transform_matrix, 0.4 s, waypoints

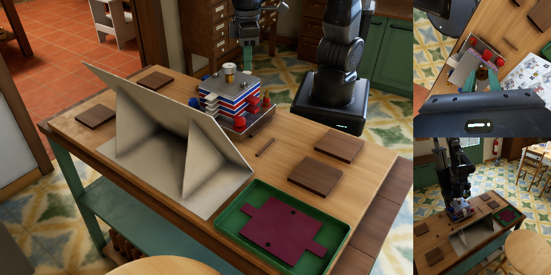R 407 -222 220, 0 0 -100, 91 41 0, 27. Base. Camera 1228 34 645, -71 -34 -62, -39 92 -6
matrix: -0.414 0.910 0.000 0.407 0.910 0.414 0.005 -0.222 0.004 0.002 -1.000 0.220; gripper: 0.027
base: 0.000 0.000 0.000

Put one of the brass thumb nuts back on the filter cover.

matrix: -0.471 0.882 -0.004 0.409 0.882 0.471 0.004 -0.230 0.005 -0.002 -1.000 0.186; gripper: 0.000
